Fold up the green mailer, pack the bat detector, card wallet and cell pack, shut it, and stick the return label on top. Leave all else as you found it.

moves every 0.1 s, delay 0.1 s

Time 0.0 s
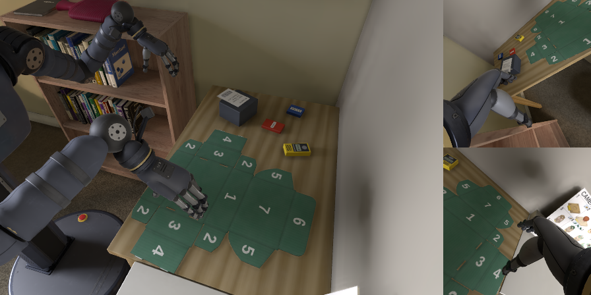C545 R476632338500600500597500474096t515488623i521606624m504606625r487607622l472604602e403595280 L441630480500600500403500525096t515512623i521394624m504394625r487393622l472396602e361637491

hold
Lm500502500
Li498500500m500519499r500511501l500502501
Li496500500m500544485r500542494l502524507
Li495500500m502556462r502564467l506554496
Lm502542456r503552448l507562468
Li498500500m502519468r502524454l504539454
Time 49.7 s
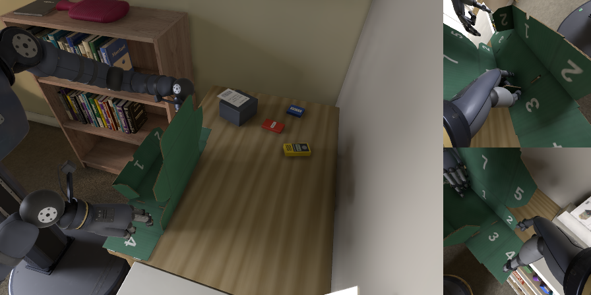C545 R439660337498597524599500510094t515492624i524601625m506601625r490540566l479539560e367632261 L467676420520598503527491596022t517446619i518383619m503434621r487419622l473410609e400637476

R535529490502502503500
R531526495501502503500
R522519503
R514514516
R508512526500500500500
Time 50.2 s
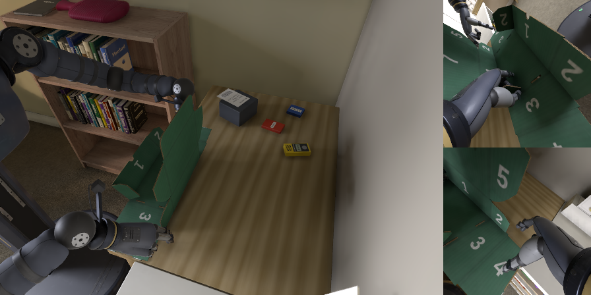C545 R451670333495596527600503507094t515492624i524601625m506601625r490540566l479539560e371634265 L467676420520598503527491596022t517446619i518383619m503434621r487419622l473410609e400637476

R497508520
R487504508500498500500
R481501503499495499500
R481498504498494498500
R481496511496492497500
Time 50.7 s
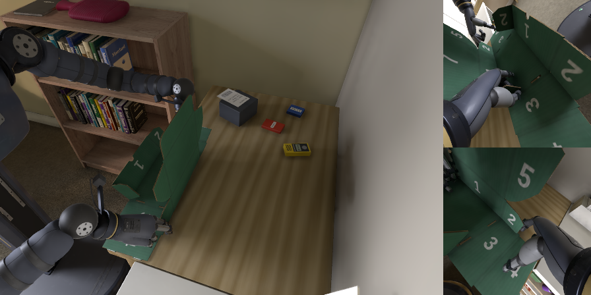C545 R447674340495596527599502510094t515492624i524601625m506601625r490540566l479539560e370637268 L467676420520598503527491596022t517446619i518383619m503434621r487419622l473410609e400637476

R480496517495491496500e498498497
R484498524494491494500
R490500529492491493500
R497503531491493494500i501499500
R504504530490495495500
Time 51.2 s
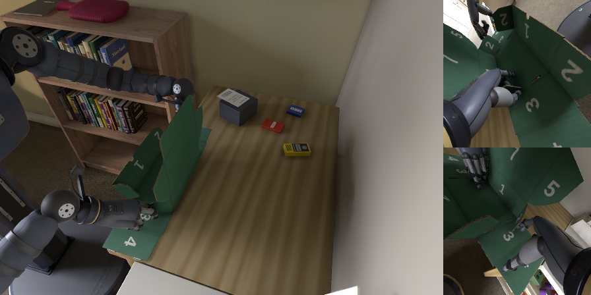C545 R438672348501598518597495524094t515492624i523602625m506601625r490540566l479539560e370638269 L467676420520598503527491596022t517446619i518383619m503434621r487419622l473410609e400637476

R511506528491496496500i501499500
R517506526493496497500
R520506520494496498500
R521504516494496498500i501501500
R522503513495498499500i500501500
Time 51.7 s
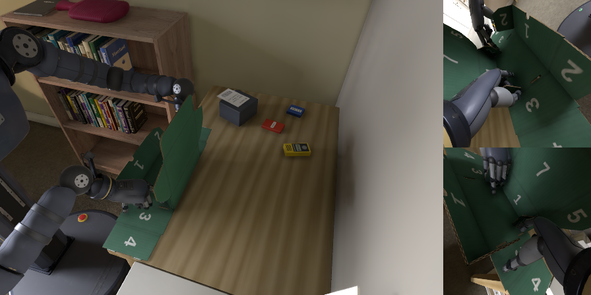C545 R442674363509600502594491534093t515492624i524600625m506600625r490540566l479539560e379641282 L467676420520598503527491596022t517446619i518382619m503434621r487419622l473410609e400637476

R523502510497499500500m500502500
R516502506
R505501500m500502500
R487501490503502501500m500504500
R473498481507504502500e477504472
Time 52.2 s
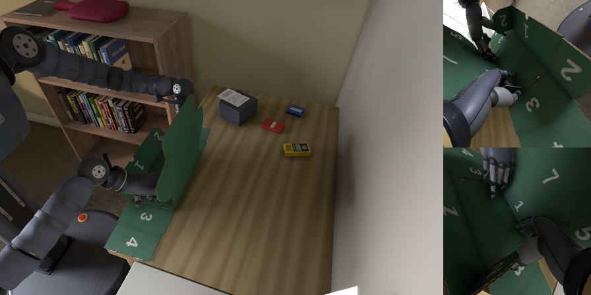C545 R449674367510599497593491537093t515492624i524601625m506600625r490540566l479539560e385639288 L467676420520598503527491596022t517446619i518382619m503434621r487419622l473410609e400637476

R473484477508504503500m500502500
R482472478507503503500m500501500
R493479487504502502500m500499500
R500493496
hold
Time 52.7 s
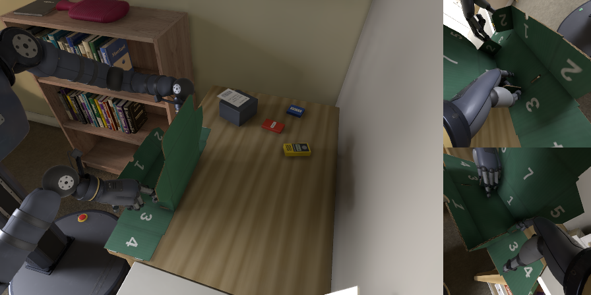C545 R437665357508599508595490530094t515492624i524601625m506603625r490540566l479539560e376638275 L467676420520598503527491596022t517446619i518382619m503434621r487419622l473410609e400637476

hold
R503485500t500508500i500491500m500492500
R503470498499501502500t500512500i500488500m500489500
R502473493499504504500i500489500m500489500
R502486486499508507500t500502500i499500500m500499500l500500499
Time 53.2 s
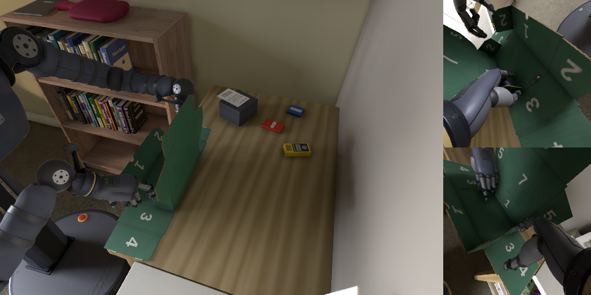C545 R437658356507599508595491530080t515499625i524593626m506595626r490540566l479539560e379636275 L467676420520598503527491596022t517446619i518382619m503434621r487419622l473410609e400637476

R501495479498512509500t500512500i500494500m500493499r500500498l500500498
R501498474497514511500t500504500i500498500m500498500r500500501l500500499
R501499472497514512500t500512500i500493500m500494500r500500499l501500499
R501499472497514512500t500496500i500501500m500501501r500500501l501500501e502491493
R501500472497514511500m500501500e502491493
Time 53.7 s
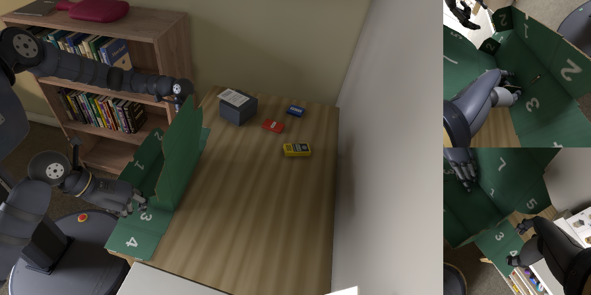C545 R436653346494600504599506511062t515510625i524587626m506588625r490540565l478539559e381632273 L467676420520598503527491596022t517446619i518382619m503434621r487419622l473410609e400637476

R502501474497513511500r500500501l500500501
R506506480498510508500
R513512486499506505500i500501500
R525524488499503503500
R534533490
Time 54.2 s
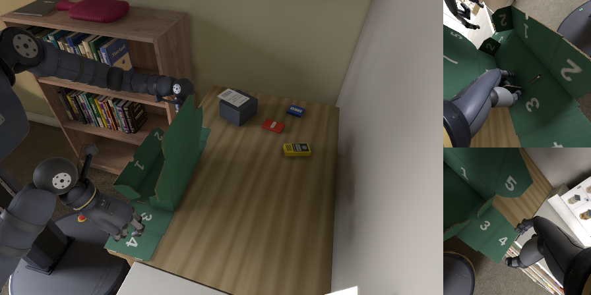C545 R436654333478597504597523489067t515506625i524587626m506588625r490540566l479539560e381630271 L467676420520598503527491596022t517446619i518382619m503434621r487419622l473410609e400637476

R531535492
R523532495
R514529498 L499519504
R506525500 L499516504
R499516502 L499515504
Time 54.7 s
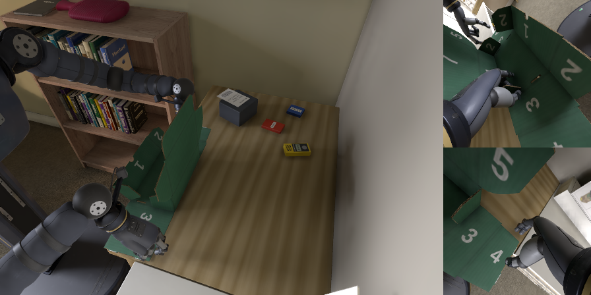C545 R449669328475597504596525487067t515506625i524588626m506588625r490540566l479539560e381633274 L467676420520598503527491596022t517446619i518382619m503434621r487419622l473410609e400637476

R493506504
R489505505
R489505505
R489505504i500497500
R489502504 L499516504
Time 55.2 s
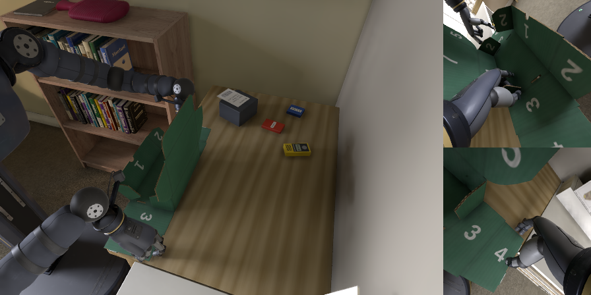C545 R447674329477597504596523487069t515506625i523591625m506588625r490540566l479539560e378635273 L467676420519598504527491596022t517446620i518383619m503434621r487419622l473410609e400637476

R492488503i500495500e502494496 L499519504
R497475502i501495500m500499500 L499522503
R501479501 L499523503
Ri500500501
Ri500502500
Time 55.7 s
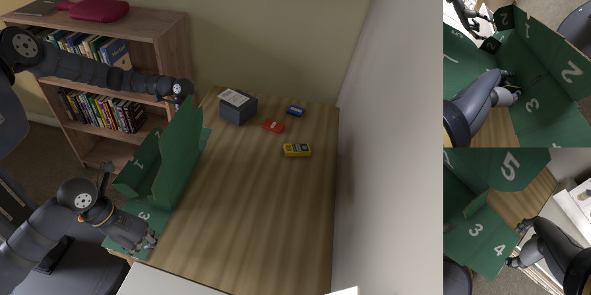C545 R442666330477597503596524487066t515506625i524586625m506588625r490540566l479539560e379633272 L467676420520598503527492596022t517446620i519383619m503434621r487419622l473410609e400637476

hold
R503499500t500495500i500506500m500505500
R503484500500500500500t500487500i499510501m500513500
R501469502500499499500
R494473507500496496500i500508500
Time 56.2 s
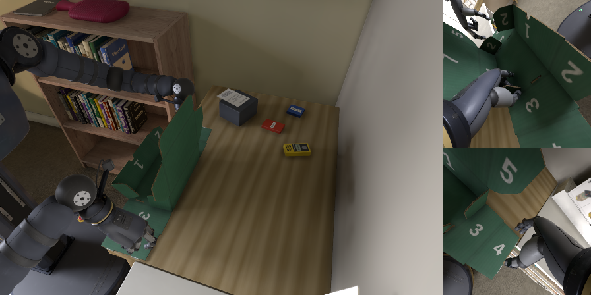C545 R442665330476597503596524487072t515503625i524591626m506590625r490540566l479539560e380632272 L467676420520598503527492596022t517446620i519383619m503434621r487419622l473410609e400637476

R487485511500493494500
R480496515500490491500
R476501518500488489500
R474503519500488488500
R474503519500488488500
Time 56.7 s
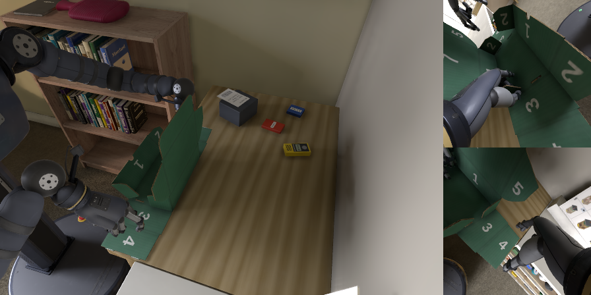C545 R433655336491600501600509501093t515493625i524601626m506601625r490540566l479539560e377632268 L467676420519598503527492596022t517446620i519383619m503434621r487419622l473410609e400637476

R474508517500491489500e481508493
R474515516500495491500
R473526513500502494500
R472536510500508497500
R471541509500512498500
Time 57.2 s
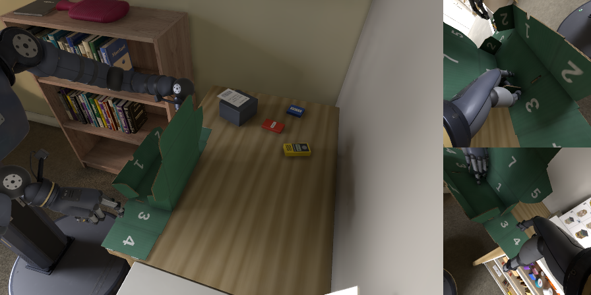C545 R417661344510599501599490512093t515493625i524601626m506601625r490540566l479539560e366639266 L467676420519598503527492596022t517446620i519383619m503434621r487419622l473410609e400637476

R471542508500513498500
R470542509500513498500e470522514
R470542509500512498500e471519515
R471542508500512497500e470517516
R473539508499512498500e472516516
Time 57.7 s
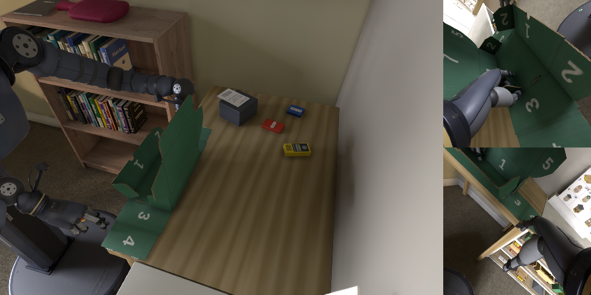C545 R400683348515599499598485490093t515493624i524601626m506601625r490540566l479539560e349652273 L467676420519598503527492596022t517446620i519383619m503434621r487419622l473410609e400637476

R484524505499507499500
hold
R503501500
hold
hold
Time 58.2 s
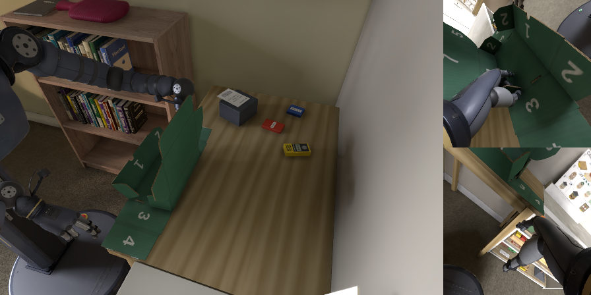C545 R391693350517598496596482479093t515493624i524601626m506601625r490540566l479539560e341656278 L467676420519598503527492596022t517446620i519383619m503434621r487419622l473410609e400637476

hold
hold
hold
R502500501
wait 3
Rt501506500i498506498m498512498
R503501500i499505498
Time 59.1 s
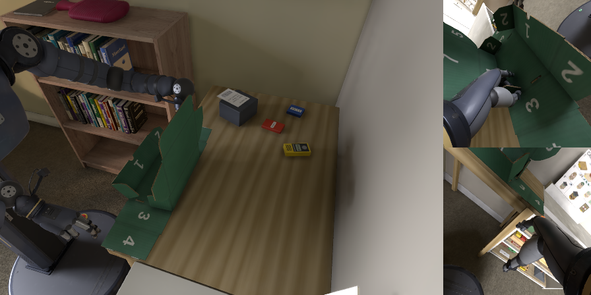C545 R391693350517598496596482480093t515493624i524601626m506601625r490540566l479539560e341656278 L467676420520598503527492596022t517446620i519383619m503434621r487419622l473410609e400637476

Rt502507500i499505498m499512497
Rt502509500i501505498m500512496
Ri501506497m500512496
Ri501507497m500512496
Ri500507497m500512495
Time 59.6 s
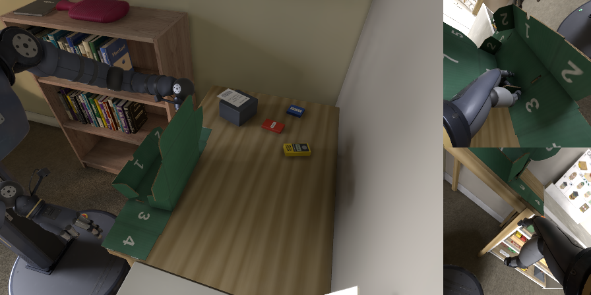C545 R391693350517598496596482480095t517505625i523610623m505620621r490540566l479539560e341656278 L467676420520598503527492596022t517446620i519383619m503434621r487419622l473410609e400637476

Ri501508496m500510495
Rm500509496
Rt500499500i500505497m500506497
Ri500505497m500505498
Rm500505498
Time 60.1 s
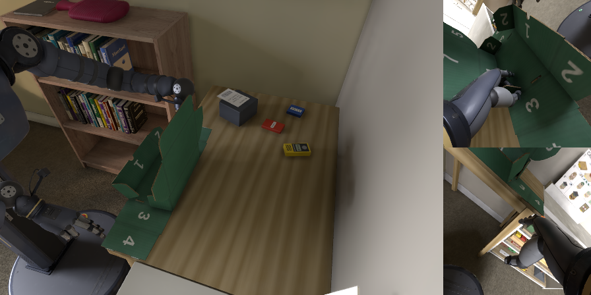C545 R391693350517598496596482480096t518507625i524617619m505636614r490540566l479539560e341656278 L467676420520598503527492596022t517446620i519383619m503434621r487419622l473410609e400637476

Ri501505497m500504498
R504502500m500504498 L499523504
R508503499m500504497 L499524505
R518502495i500505497m500504498
R525497493m500504498
R519485494i500504497m500503498
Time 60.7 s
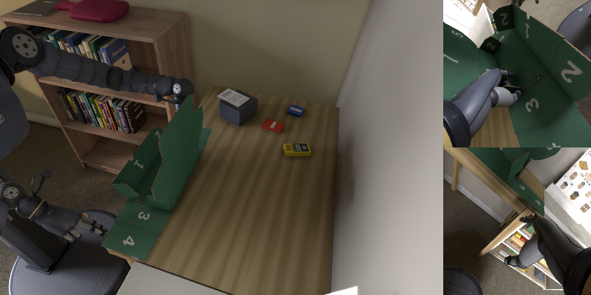C545 R395693349517598497596482480096t518506625i525623616m505644610r490540566l479539560e342655277 L467676420520598503527492596022t517446619i519382619m503434621r487419622l473410609e400636476

R511473498501501500500i500504497m500503498e512498499
R519472500505505497500i500504497m499503497e513499502
R532475502509509495500i501505496m499505495e513500506
R534473512511510494500i501505496m499506494e515505516
R531469523511509493500i501504496m500506493e520509528
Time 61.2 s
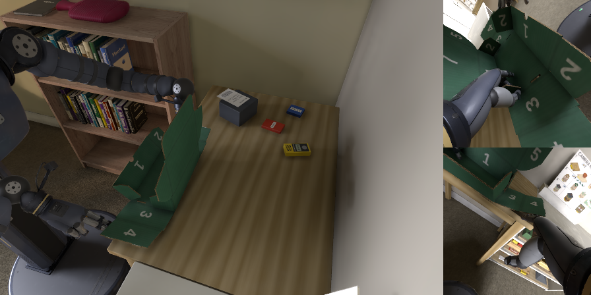C545 R405681348521598502594481471096t518506625i525630611m504647608r490540566l479539560e348654278 L467676420520598503527491596022t517445619i517382618m503434621r487419622l473410609e400636476

R530471532509508492500i501504496m501502497e523511538 Lt500498499
R531476537508508492500i502504496m501497502e524510543
R530484537507507493500i504506494m500496504e521507542
R526491533506506494500i505508492m500497504e517504535
R516497520i505509492
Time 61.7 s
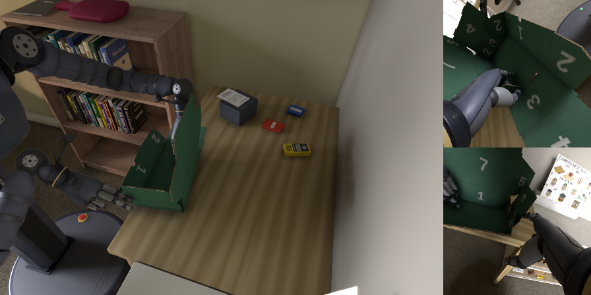C545 R420667365535592515585475453096t518506625i525634607m504650605r490540566l479539560e359659298 L467676420520598504526491596022t518445618i516381618m503434621r487419622l473410609e399637476

R507501508i504508492
R503502501500500500500i501505495
Ri498501499
Ri495498502
Ri493497503
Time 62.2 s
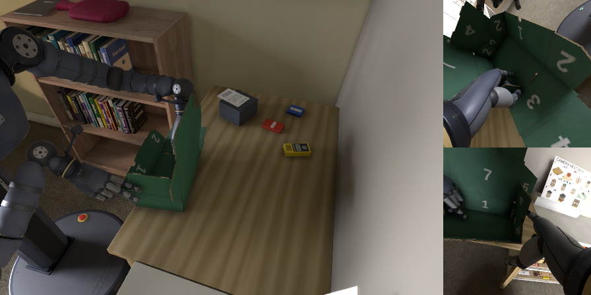C545 R424665370539590517582474450096t518506625i528644596m504649607r490540566l479539560e362659303 L467676420520598504526491596022t518445618i516381618m503434621r487419622l473410609e400637476

Ri494495505
R502503501i497492508
Ri503492508
Ri508492507
Ri508497503
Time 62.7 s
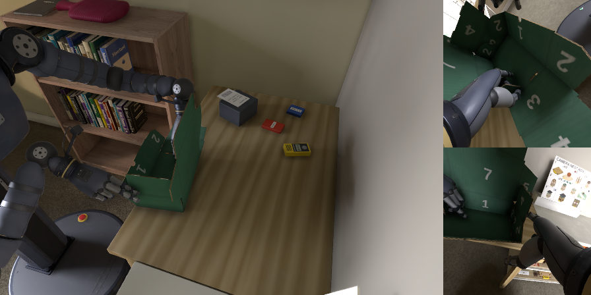C545 R423666370539590517582474450096t518506625i521636604m504649607r490540566l479539560e361660303 L467676420520598504526491596022t518445618i516381618m503434621r487419622l473410609e400637476

Ri509502498
Ri507507493
Ri503509491
Ri497509491
Ri492506492 L498524504507501501500
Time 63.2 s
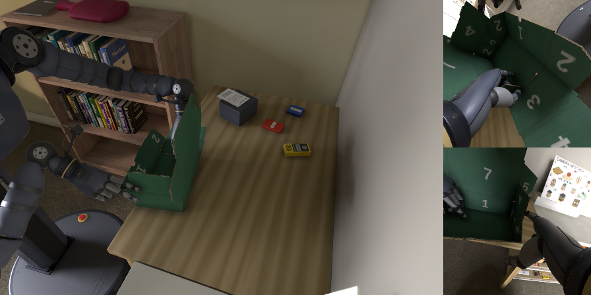C545 R423666370539591517582474450096t518506625i532640601m504649607r490540566l479539560e361660303 L467676420520598504526491596022t518445618i516381618m503434621r487419622l473410609e400637476

R504501501i492503496 L498525503508501500500
R515499496500496501500i491503495 L498527503509501500500t500499500i504503502
R528497489500492501500i495503495 L498528502510500500500
R536495484500491501500i501503496
R536495484500490500500i509503496e515485476 L499528503510500501500
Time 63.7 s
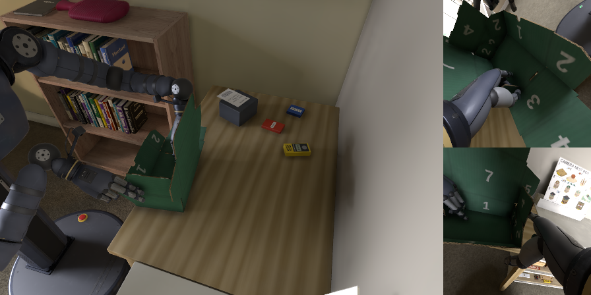C545 R428665368538591519585474454096t518506625i519644596m504649607r490540566l479539560e363658299 L467676420521598506526489596022t518444618i515380617m503434621r487419622l473410609e399637476

R526497490500493500500t500498500 L499528502
R513500495t500496500i509501499 Li504503502
Rt500498500i503498502
Rt501498500i499497504
Rt500502500i496495506
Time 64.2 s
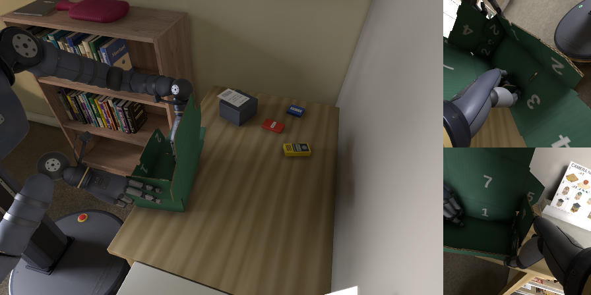C545 R438663364536591523589474463096t518502625i530645595m504649607r490540566l479539560e367654292 L467676420521598506526489596022t517444618i514379616m503434621r487419622l473410609e400637476

Rt500503500i497495505
Ri498497503 L499528503
R505503501
Rt500501500
Rt501500501
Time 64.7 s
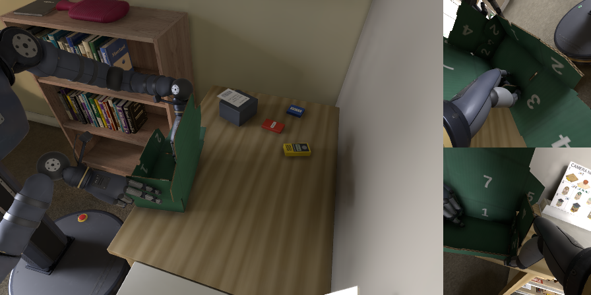C545 R438663364536590523589474463096t518503625i526640601m504649607r490540566l479539560e367654292 L467676420521598506526488596022t518444618i514379616m503434621r487419622l473410609e400637476

Rt502502501 L499528503
Rt502503501
R503502500500501500500t497495499i499469521m502461518
R500500499500503497500t496493499i498448524m502446518
R498499499501504494500i498452520
